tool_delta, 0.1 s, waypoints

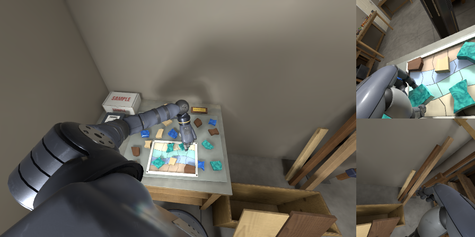R 559 298 24, 0 100 0, 64 0 77, 96, tips 15 -12 123, 21 106 124, 4 106 125, -13 107 122, -28 104 102. L 35 674 371, 1 100 0, -29 0 96, 20, tips 15 -23 124, 16 -70 125, 6 -45 63, -10 -43 56, -22 -42 51. Head 40 50. Camera 736, 0 77 64, 100 0 0

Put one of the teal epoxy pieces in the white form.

R500501500 L513489505500500529486t502480495i502519495m500500500r500499500l500500500 E498500
